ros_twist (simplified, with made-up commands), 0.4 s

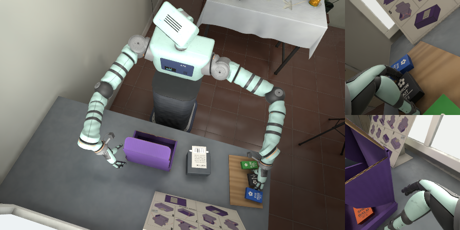R 656 -131 906, -49 34 -80, 83 44 -33, 79, tips 13 -7 104, 18 84 106, 4 85 105. L 566 561 822, 4 -2 -100, -96 -28 -3, 76, tips 12 5 105, 18 -83 106, 3 -83 106. Base. Camera 836 124 1863, -44 -7 -90, -27 96 6

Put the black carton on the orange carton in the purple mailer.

right_twist: {linear: {x: 0.000, y: 0.000, z: 0.000}, angular: {x: 0.00, y: 0.00, z: 0.00}}
right_gripper: {position: 0.079}
right_thumb: {thumb_x: 0.000, thumb_y: 0.000, thumb_z: 0.000}
right_index: {index_x: 0.000, index_y: 0.000, index_z: 0.000}
right_middle: {middle_x: 0.000, middle_y: 0.000, middle_z: 0.000}
left_twist: {linear: {x: -0.003, y: 0.001, z: 0.003}, angular: {x: 0.00, y: 0.00, z: 0.00}}
left_gripper: {position: 0.076}
left_thumb: {thumb_x: 0.000, thumb_y: 0.000, thumb_z: 0.000}
left_index: {index_x: 0.000, index_y: 0.000, index_z: 0.000}
left_middle: {middle_x: 0.000, middle_y: 0.000, middle_z: 0.000}
cmd_vel: {linear: {x: 0.000, y: 0.000}, angular: {z: 0.000}}
